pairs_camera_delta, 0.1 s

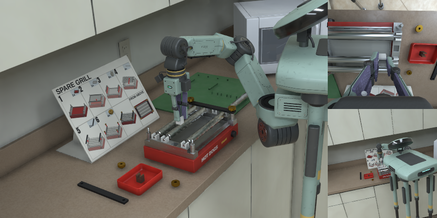R 53 20 1653, 8 90 42, -57 39 -72, 17. Base. Camera 894, -7 -90 -42

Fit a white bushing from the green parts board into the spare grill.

position x=-15 y=+23 z=-28 rotation rx=-0.4 ry=-0.1 rz=+0.3 grip=-17
